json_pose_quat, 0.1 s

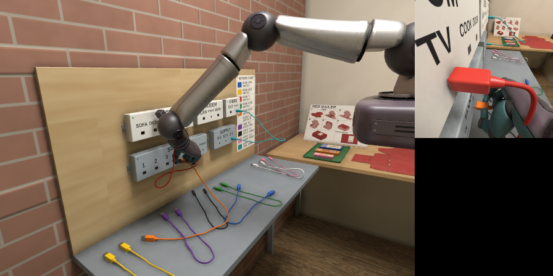R 678 135 986, 54 -9 -83, -20 -98 -3, 2, tips 15 35 106, 19 59 110, 6 45 63, -10 43 56, -22 42 51. Base. Camera 79 723 1278, 61 -76 -24, -79 -62 -4
{"arm": {"position": [0.678, 0.135, 0.986], "rotation": [0.015, 0.953, -0.099, 0.288], "gripper": 0.002, "thumb": [0.015, 0.035, 0.106], "index": [0.019, 0.059, 0.110], "middle": [0.006, 0.045, 0.063], "ring": [-0.010, 0.043, 0.056], "little": [-0.022, 0.042, 0.051]}, "base": [0.000, 0.000, 0.000]}

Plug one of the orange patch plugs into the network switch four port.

{"arm": {"position": [0.680, 0.136, 0.986], "rotation": [0.014, 0.953, -0.098, 0.288], "gripper": 0.000, "thumb": [0.019, 0.051, 0.097], "index": [0.022, 0.040, 0.098], "middle": [0.006, 0.044, 0.063], "little": [-0.021, 0.041, 0.051]}}
